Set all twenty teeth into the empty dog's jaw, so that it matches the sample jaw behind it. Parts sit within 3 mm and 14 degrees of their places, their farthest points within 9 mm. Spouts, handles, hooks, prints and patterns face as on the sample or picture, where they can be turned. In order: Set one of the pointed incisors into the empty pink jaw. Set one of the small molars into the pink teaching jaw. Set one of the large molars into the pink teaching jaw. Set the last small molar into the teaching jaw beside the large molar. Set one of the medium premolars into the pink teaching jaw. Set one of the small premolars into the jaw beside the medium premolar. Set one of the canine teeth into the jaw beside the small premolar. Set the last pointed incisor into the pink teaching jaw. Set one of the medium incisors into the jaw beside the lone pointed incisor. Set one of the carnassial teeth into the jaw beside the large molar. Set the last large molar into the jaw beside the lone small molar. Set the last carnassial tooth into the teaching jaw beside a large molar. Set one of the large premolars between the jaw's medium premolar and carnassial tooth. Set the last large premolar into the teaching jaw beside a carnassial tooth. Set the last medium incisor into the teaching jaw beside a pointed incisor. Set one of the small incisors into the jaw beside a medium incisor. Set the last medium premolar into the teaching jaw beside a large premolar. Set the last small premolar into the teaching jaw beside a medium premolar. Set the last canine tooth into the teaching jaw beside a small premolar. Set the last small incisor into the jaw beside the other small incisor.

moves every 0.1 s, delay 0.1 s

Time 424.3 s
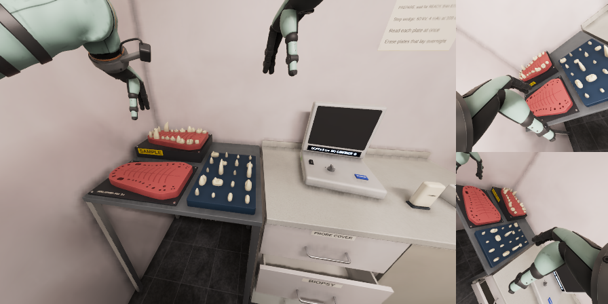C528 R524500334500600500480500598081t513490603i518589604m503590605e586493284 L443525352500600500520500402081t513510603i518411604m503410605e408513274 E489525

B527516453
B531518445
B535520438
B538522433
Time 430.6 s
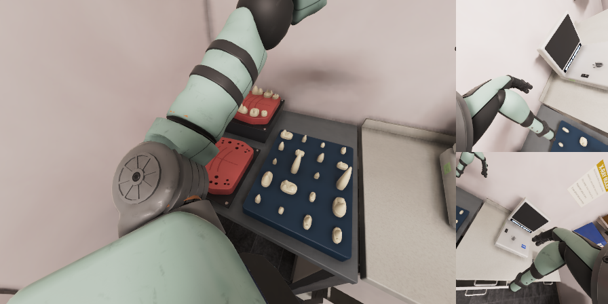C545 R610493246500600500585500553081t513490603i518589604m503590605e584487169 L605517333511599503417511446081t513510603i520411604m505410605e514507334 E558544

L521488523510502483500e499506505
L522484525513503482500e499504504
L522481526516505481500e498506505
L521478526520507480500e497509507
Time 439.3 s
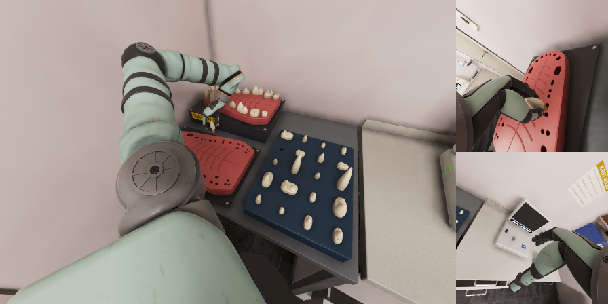C545 R611493246500600500585500553081t513490603i518589604m503590605e585487169 L476597385501600500586500551015t513474604i520446606m505448605e450527350 E558544

L449497512501511501500
L451498511500511501500
L455499510500510501500
L461501509501509501500
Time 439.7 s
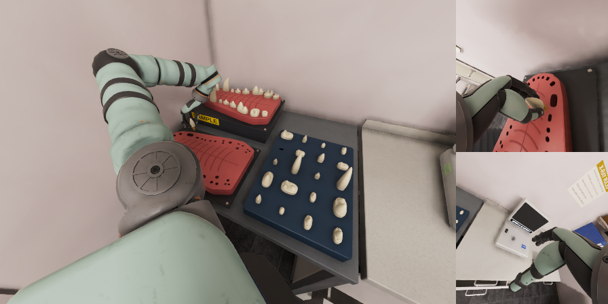C545 R611493246500600500585500553081t513490603i518589604m503590605e585487169 L454596390500600499593500536015t513474604i520446606m505448605e437528343 E558544

L467502508501508501500
L474504506501506500500
L480506504501504500500t502492498i499506498m500503499
L487507502t502493498m500502499
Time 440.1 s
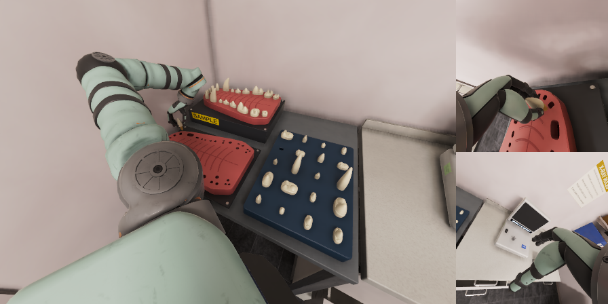C545 R611493246500600500585500553081t513490603i518589604m503590605e585487169 L441599394500600500597500526015t513474604i520446606m505448605e431528339 E558544

L494506500500501500500
L498503499t501493498
hold
hold
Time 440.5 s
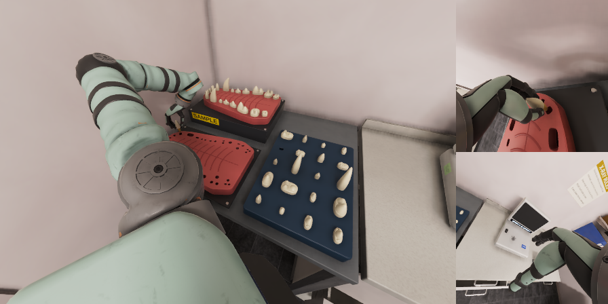C545 R611493246500600500585500553081t513490603i518589604m503590605e585487169 L438602394500600500597500524015t514475604i520447605m505448605e430529339 E558544

hold
L500500498500501500500t501488497i499507498m500503499
L501503498500502500500t501483495i498509497m500506498
L501505498501503500500i498510497
L500506499
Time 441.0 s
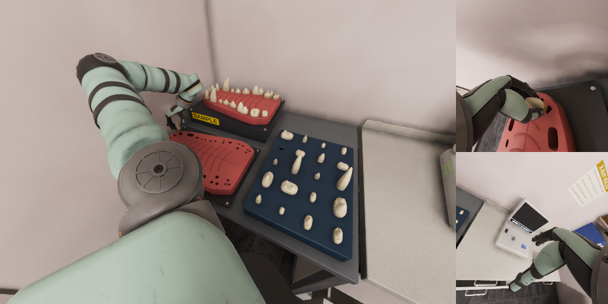C545 R611493246500600500585500553081t513490603i518589604m503590605e585487169 L438603394500600500597500522014t513474604i520447605m505448605e431529339 E558544

L500509499500501500500t502484494
L500512499
L500511499
L500509499
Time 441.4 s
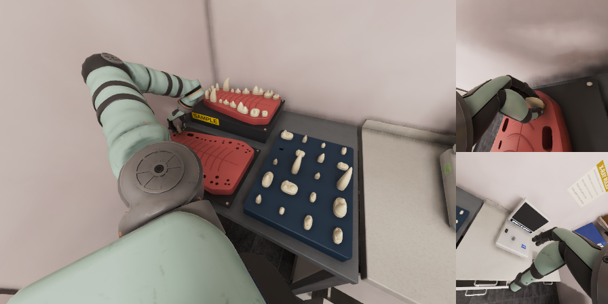C545 R611493246500600500585500553081t513490603i518589604m503590605e585487170 L438608394500600500598500521014t513473604i520446605m505448605e432529341 E558544

L500507499t502484494i498512496m500507497
L500505499t503481493i498513495m500509496
L501502499t502483494i498512496m500508497
L501502499t503481493i498513496
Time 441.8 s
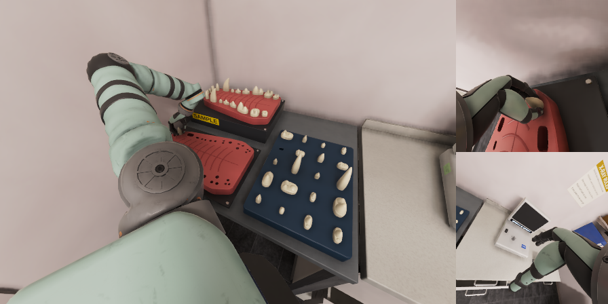C545 R611493247500600500585500553081t513490603i518589604m503590605e585487170 L438611395500600500598500521014t513474604i520447605m506448605e434529342 E558544

Lt503479492i498514496m499509496
Lt503477491i498514495m499510496
Lt502483494i498511497m499507497
L501501499t501494498i499504499m500502499
Lt500501500i500499500m501499500
L500500499t500502500i500499500m501498500
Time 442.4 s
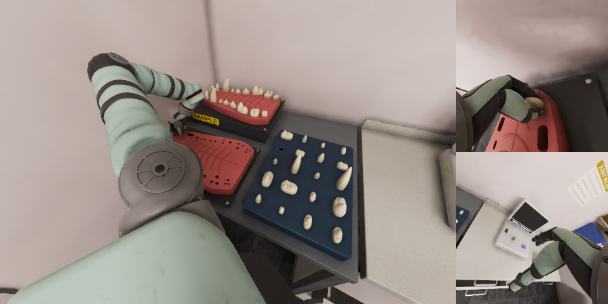C545 R611493247500600500585500553081t513490603i518589604m503590605e585487170 L438611395499600500598501521014t514474604i520446605m505449605e434529342 E558544

L500499499t500502500i500498500m501498500
Lt500502500i500497500m500497500
L500497499t500506500i500493500m500493500
L500493499t500513500i500487500m500486500
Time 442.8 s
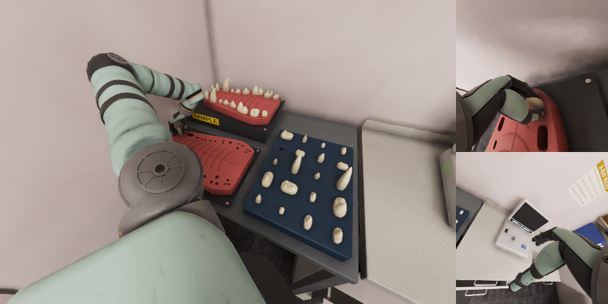C545 R611493247500600500585500553081t513490603i518589604m503590605e585487170 L439611394500600500598500521018t513476604i520445605m506446605e434529342 E558544

L500487499i500488500m500486500
L500479498i500493500m500492500
L503474496500501500500
L515477493500503500500
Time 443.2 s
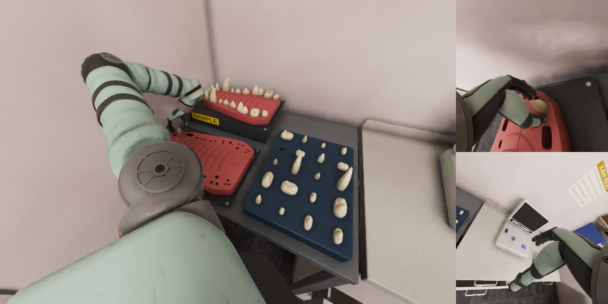C545 R611493246500600500585500553081t513490603i518589604m503590605e585487169 L439606394500600500598500521043t513488604i520432605m506432605e432529340 E558544

L530483490500505500500t499500501
L541490487500506500500
L547496485500507500500
L550499484500508500500
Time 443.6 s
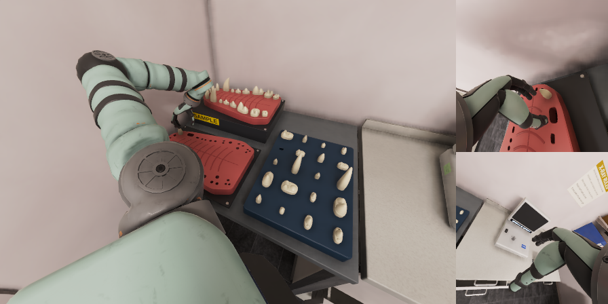C545 R611493247500600500585500553081t513490603i518589604m503590605e585487170 L451599391500600501599500514044t513489605i520432605m506432605e432528340 E558544

L550501483499508500500
L549501483499508500500
L549501484500508499500
L549501484500507499500
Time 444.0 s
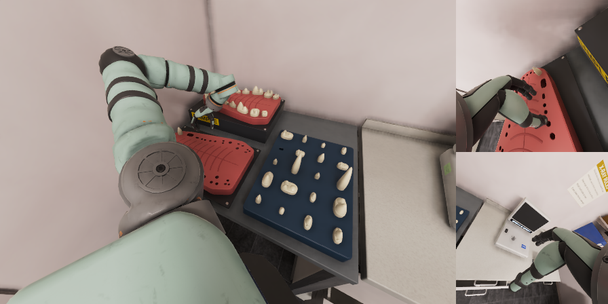C545 R611493246500600500585500553081t513490603i518589604m503590605e585487169 L473599384499600500600501501044t512489605i520432605m506432605e441528346 E558544

L549501483500507500500
L549501484500508500500
L550501484500508499500
L549501484500508499500
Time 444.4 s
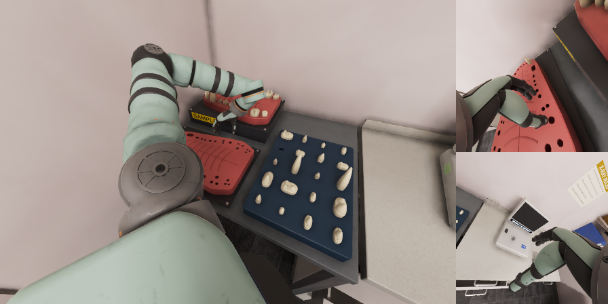C545 R611493246500600500585500553081t513490603i518589604m503590605e585487169 L495601378499600501599501490044t512489605i520432605m506432605e456528352 E558544

L549501484500508499500
L549501483499508499500
L549500483500508500500
L549501484500508500500
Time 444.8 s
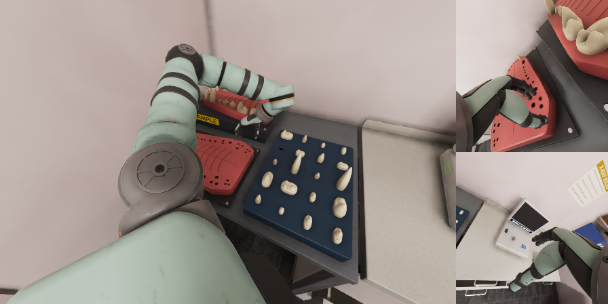C545 R611493246500600500585500553081t513490603i518589604m503590605e584487169 L517602372500600500597500477044t512489605i520432605m506432605e474530355 E558544

L549501484500508499500
L549501484500508499500
L548501484500508499500
L545502485500507499500
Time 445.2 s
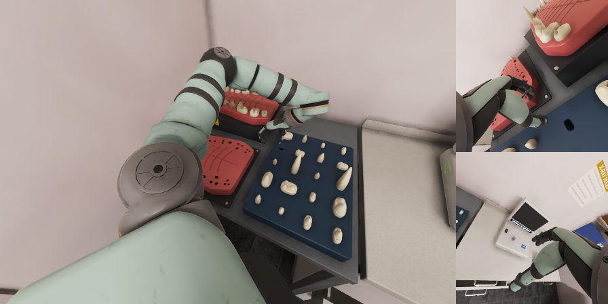C545 R610493246500600500585500553081t513490603i518589604m503590605e584487169 L539603365499600500594501466044t512489605i520432605m506432605e494533354 E558544

L541503487500507499500
L535505488501506499500
L528508490501505499500
L519512494
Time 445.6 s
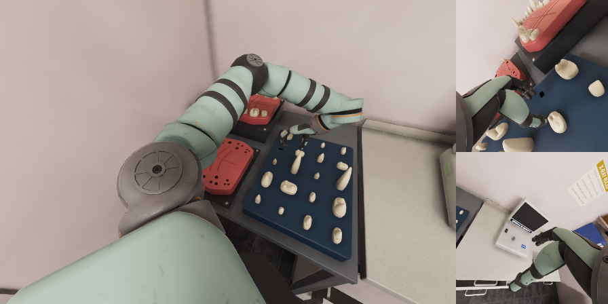C545 R610493246500600500585500553081t513490603i518589604m503590605e584487169 L558605360499600500590501456044t512489605i520432605m506432605e511536348 E558544

L511514496500502499500
L504513498
L500509500
hold
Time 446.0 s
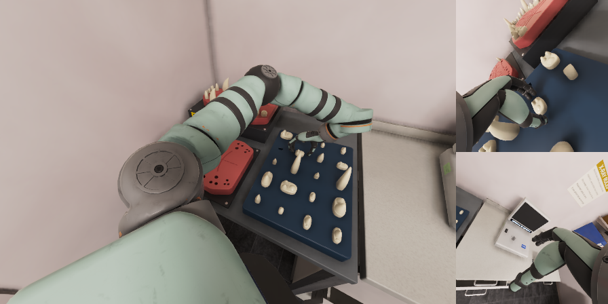C545 R610493246500600500585500553081t513490603i518589604m503590605e584487169 L564612358500600500588500453044t512489605i520432605m506432605e517540345 E558544

L498500499500500500500
hold
Lt500500499
Lt500497499i500503500m500503500
L498499500t500495500i500505500m500505500
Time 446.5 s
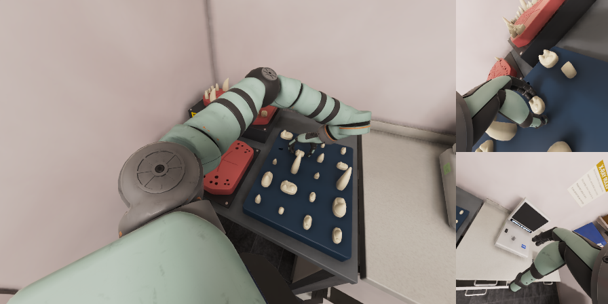C545 R610493246500600500585500553081t513490603i518589604m503590605e584487169 L565613358500600500588500453044t513489605i520432605m506432605e517541345 E558544

L498497501
Lt500496500i500505500m500505500
Lt500496500i500505500m500505500
Lt500496500i500505500
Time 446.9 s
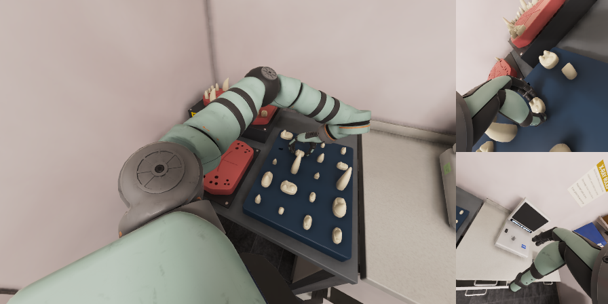C545 R610493246500600500585500553081t513490603i518589604m503590605e584487169 L564612358500600500588500453035t513484605i520437605m506437605e517541345 E558544

Lt500496500i500505500m500505500
Lt500501500i500505500m500499500
L498498499t500497500i500501500m500501500
L499493499t500492498i499503499m499503499
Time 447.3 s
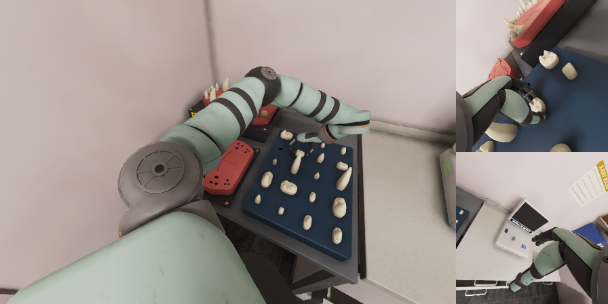C545 R610493246500600500585500553081t513490603i518589604m503590605e584487169 L564612358500600500588500453029t513483605i520441606m506441605e517541345 E558544

L499486499t501486497i499504498m499506498
L497479498500499500500t501489498m500505499
L494475497500496500500t501489498i499506499m500506499
L486479494500490500500
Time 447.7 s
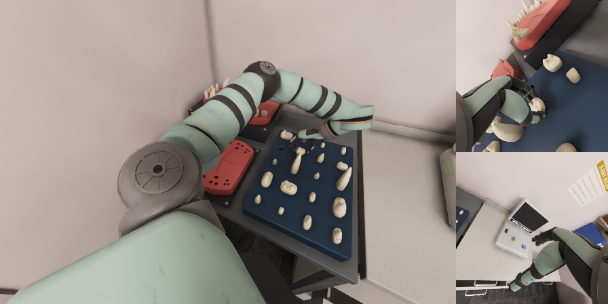C545 R610493246500600500585500553081t513490603i518589604m503590605e584487169 L564607358500600500589500454027t513481604i520441605m505441605e516537345 E558544

L478485491500484500500m500506498
L475490489500481500500t500488498i499507499
L475493489500481500500t500488497
L475494489500481501500
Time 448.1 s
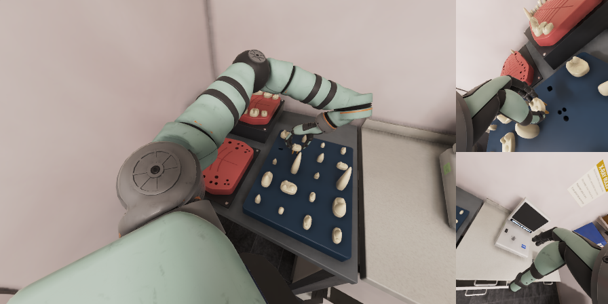C545 R610493246500600500585500553081t513490603i518589604m503590605e584487169 L556600355500600500596500473027t513481605i520442605m505441605e510533348 E558544

L474495489499480501500t501487497
L474496488499480500500
L475497488500481500500
L475497489500481501500
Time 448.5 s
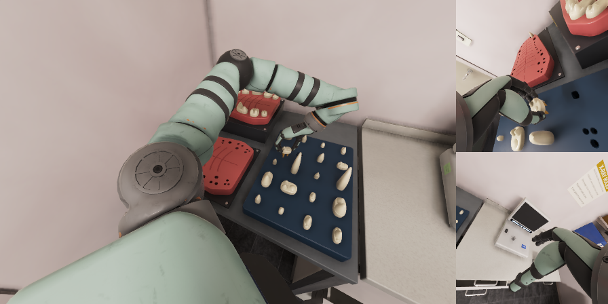C545 R610493246500600500585500553081t513490603i518589604m503590605e584487169 L545599350500600500600500503027t513481604i520442606m505441605e500534352 E558544

L475497489499480501500
L475497488499481500500
L475498488500481500500e470513507
L475498489500481500500
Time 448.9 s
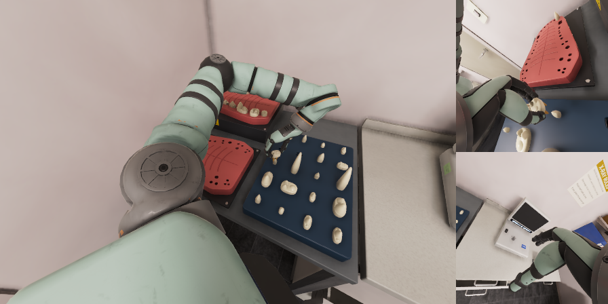C545 R610493246500600500585500553081t513490603i518589604m503590605e584487169 L535598345500600500595500531027t513481604i520442606m505441605e489537356 E558544

L475497489499481500500
L475497488499481500500
L475498488500481500500
L475498488500481501500
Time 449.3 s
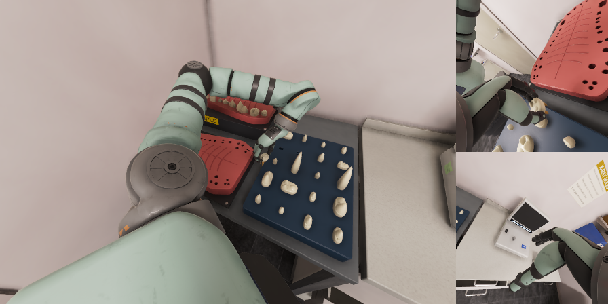C545 R610493246500600500585500553081t513490603i518589604m503590605e584486169 L524597340500600500582499557027t513481604i520442606m505441605e474540357 E558544

L476498488499481501500
L476498489499481500500
L475499489500481500500
L475499488500481500500
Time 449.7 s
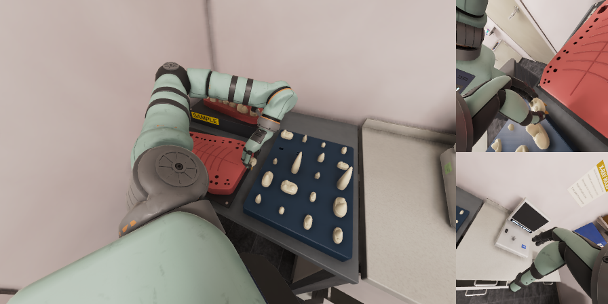C545 R610493246500600500585500553081t513490603i518589604m503590605e584486169 L513597335500600500562500579027t513481604i520442606m505441605e460539355 E558544

L475499488499481500500
L476500488499481500500
L476502488500482500500
L478504489500483500500
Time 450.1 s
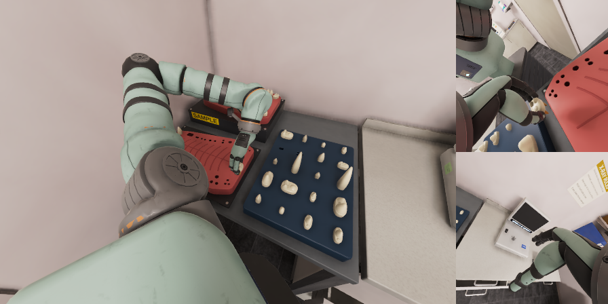C545 R610493246500600500585500553081t513490603i518589604m503590605e584486170 L502597330500600500536500593027t513481604i520442606m505441605e445531349 E558544

L481506491500485500500
L488507494500491500500
L494507496499496500500
hold
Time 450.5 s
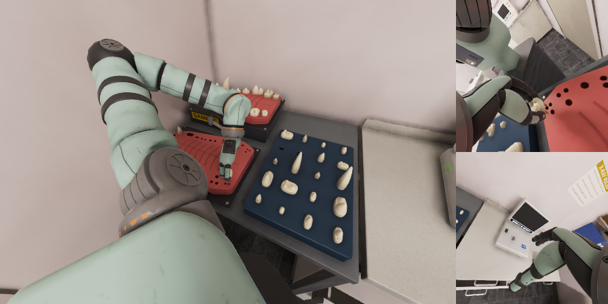C545 R611493246500600500585500553081t513490603i518589604m503590605e585487170 L495600327500600501515499599027t513481604i520442606m505441605e438523342 E558544

L499500499
hold
hold
L499500498t502484496i499508498m500507498
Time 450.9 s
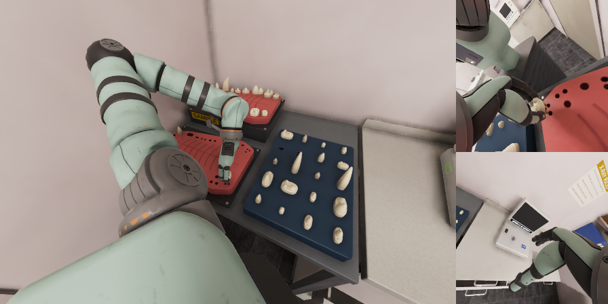C545 R611493247500600500585500553081t513490603i518589604m503590605e584486170 L494601326500600500514500599027t513481604i520442606m505441605e437523342 E558544

L498503499t503475492i499512496m499512496
L499506499t503471489i499515495m499514494
L500507499t503470489i498515495m499515494
L499509499
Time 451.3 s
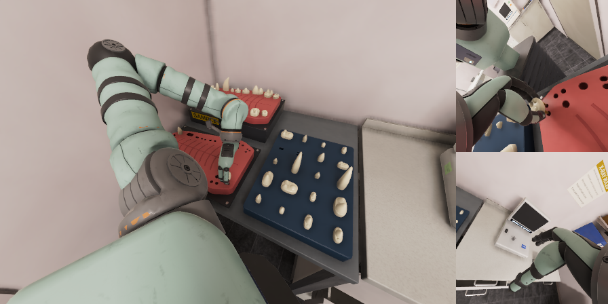C545 R611493246500600500585500553081t513490603i518589604m503590605e585487170 L494603326500600500514500599025t513480604i520443605m505442605e438524343 E558544

L499512499
L499512498
L500510498
L500508499
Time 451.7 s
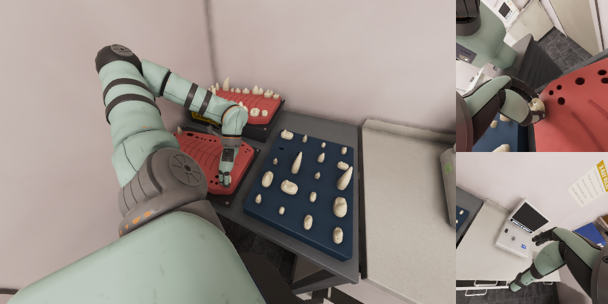C545 R611493246500600500585500553081t513490603i518589604m503590605e585487170 L494609326500600500514500599025t513480604i520443605m504442605e439527344 E558544

L500506499
L500505498
hold
hold
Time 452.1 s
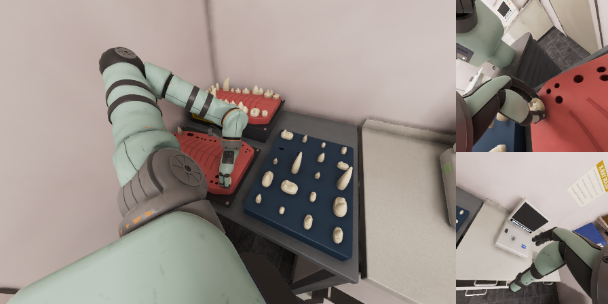C545 R611493247500600500585500553081t513490603i518589604m503590605e585487170 L494610327500600500514500599025t513481604i520444605m504443604e440528346 E558544

hold
L500503499t502477493i499510497m500510497
L500502499t500492498i500504499m500504499
L500501499t500501500i500499500m500499500
L500500499t500501500m500499500
Lt500501500i499498500m500498500
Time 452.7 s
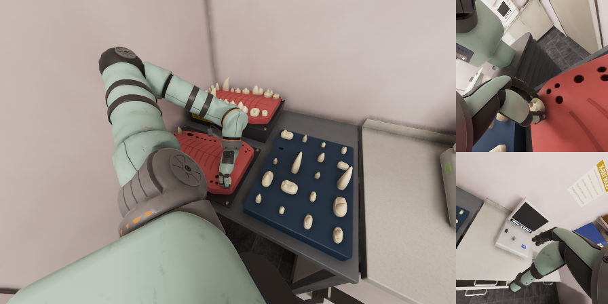C545 R611493247500600500585500553081t513490603i518589604m503590605e585487170 L494610326500600500514500599027t514482604i520443605m504442604e440528345 E558544

L500498499t500502500i500498500m500498500
L500494499t500506500i500494500m500494500
L501488500500499500500t499511500i500487500m500488501
L505485504500497500500t499514500i500484501m501485501
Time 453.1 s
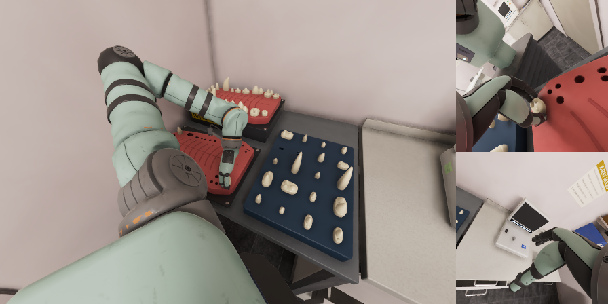C545 R611493247500600500585500553081t513490603i518589604m503590605e584486170 L494609326500600500514500599035t514486604i520438605m504438605e439527345 E558544

L511484509500494500500t499510500i500489500m501489500
L519486516500489500500t500505500
L526490522500486500500
L530494526500484500500i500499500
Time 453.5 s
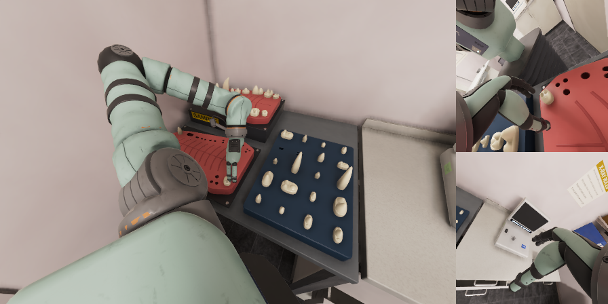C545 R611493246500600500585500553081t513490603i518589604m503590605e585486170 L500603332500600500501500600059t513497604i520426605m505425605e440527345 E558544

L532495528501483500500
L532496528501482499500
L533497528501482499500
L533498528501482499500e518512510
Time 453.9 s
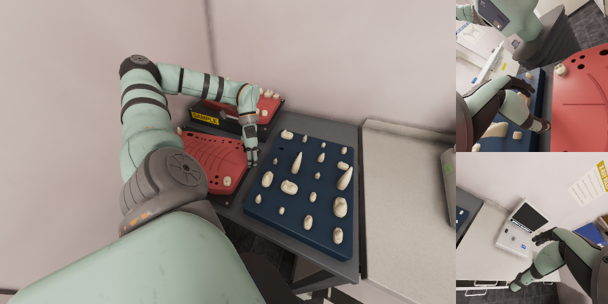C545 R611493246500600500585500553081t513490603i518589604m503590605e584486169 L514601345500600499475500597060t513497604i520425605m505425605e445533349 E558544

L532498528501482500500
L532498528501482500500
L533499528501482499500
L534498528501482499500
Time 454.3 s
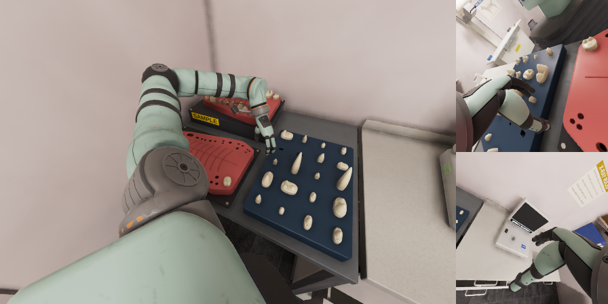C545 R611493246500600500585500553081t513490603i518589604m503590605e585487169 L529602358499600499450500587060t513497604i520425605m505425605e454539354 E558544

L533499528501482500500
L532499528501482500500
L532500528501482499500
L532501527502483499500
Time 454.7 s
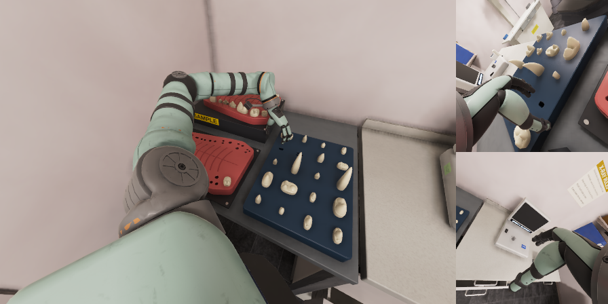C545 R611493246500600500585500553081t513490603i518589604m503590605e584487169 L543602371499600499429500570060t513497604i520425605m505425605e464545357 E558544

L530503526502484500500
L527506523501485500500
L522508519501488499500
L513512511502492499500
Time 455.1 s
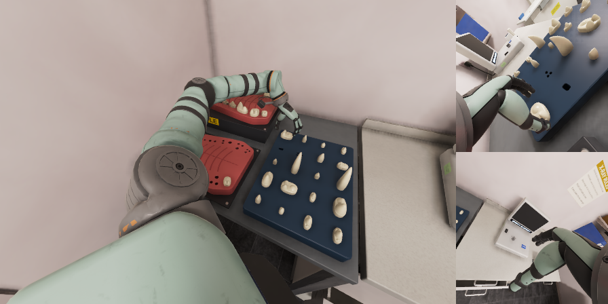C545 R610493246500600500585500553081t513490603i518589604m503590605e584487169 L556604383499600499414500552060t513497604i520425605m505425605e477550358 E558544

L506515504
L501513501501499500500
L500509499
L499504499
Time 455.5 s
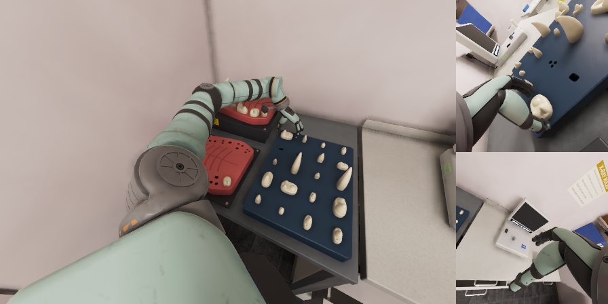C545 R610493246500600500585500553081t513490603i518589604m503590605e584487169 L559611386500600500412500547060t513497604i520425605m505425605e481554357 E558544

hold
hold
hold
L500499498t500495500i500505500m500505500
L500500497
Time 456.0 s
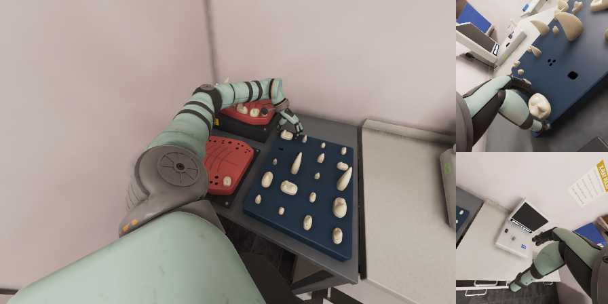C545 R610493246500600500585500553081t513490603i518589604m503590605e584487169 L558612386500600500412500547060t513497604i520425605m505425605e481555357 E558544

Lt500495500i500505500m500505500
Lt500495500i500505500m500505500
L499498499t500496500i500505500m500505500
Lt500496500i500505500m500505500
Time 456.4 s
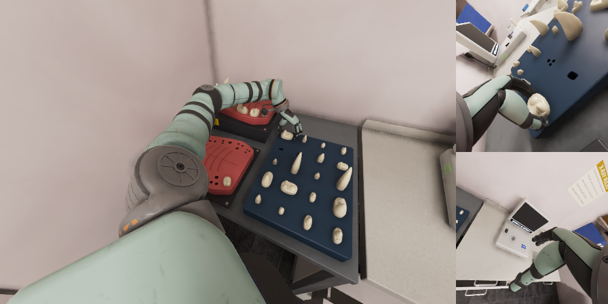C545 R610493246500600500585500553081t513490603i518589604m503590605e584487169 L559612385500600500412500547048t513492605i520431605m505431605e481555357 E558544

Lt500499500i500501500m500500501
Lt500493500i500502500m500501500
L500493498t500488499i499504500m500504499
L500486498t501485498i499506499m500506498
L499478499
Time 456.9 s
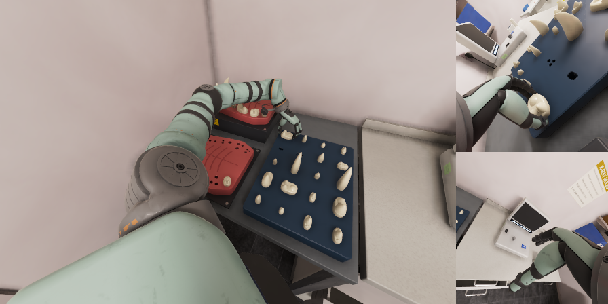C545 R610493246500600500585500553081t513490603i518589604m503590605e584487169 L559611385500600500412500547046t513490605i520432605m505432605e481555357 E558544

L497473498500502500500t501486498i499508499m500508498
L491473495500508500500
L484476494500514500500m500508499
L480482493500518500500
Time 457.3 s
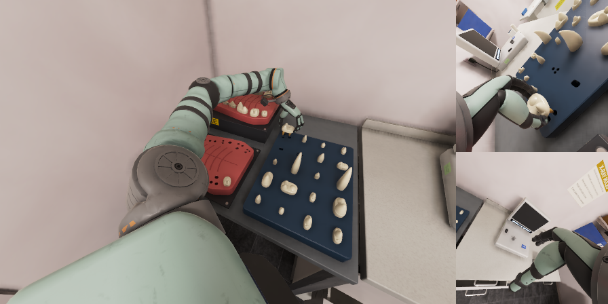C545 R610493246500600500585500553081t513490603i518589604m503590605e584487169 L557601385500600500415500552045t513490604i520433605m505432605e479550358 E558544

L479489493500519500500
L480492493499519500500
L480494493499518500500
L479496493500518501500
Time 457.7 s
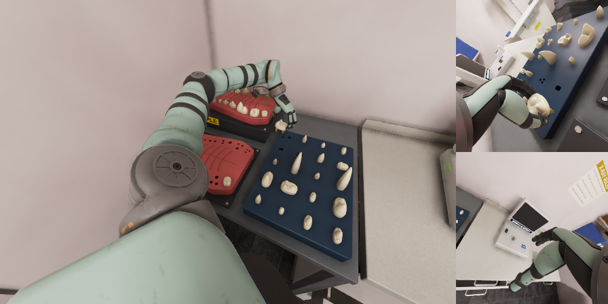C545 R610493246500600500585500553081t513490603i518589604m503590605e584487169 L548596382500600500432500573045t513490604i520433605m505433605e477546358 E558544

L479496493500519501500
L480496493500519500500
L480497492500519500500
L479499492500519501500
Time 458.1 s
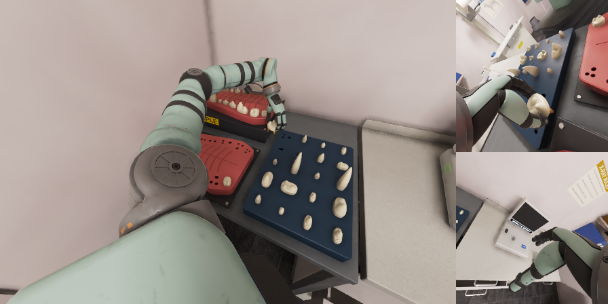C545 R610493246500600500585500553081t513490603i518589604m503590605e584487169 L539595380501600500455500589045t513490604i520433605m505433605e475544357 E558544

L479499493500518501500
L480498493500518501500
L480498493500518500500
L480499493500519500500
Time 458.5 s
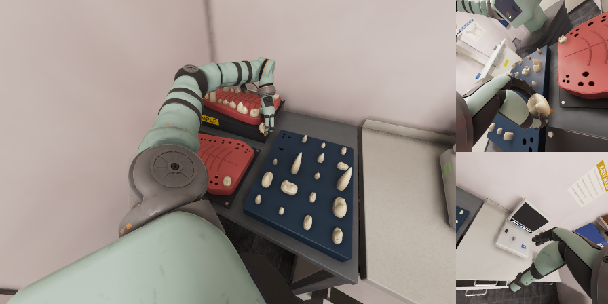C545 R610493246500600500585500553081t513490603i518589604m503590605e584487169 L530595377500600500482500598045t513490604i520433605m505433605e472542357 E558544

L480500492500519501500
L480500492500518501500
L480499493500518500500
L479500493500518500500
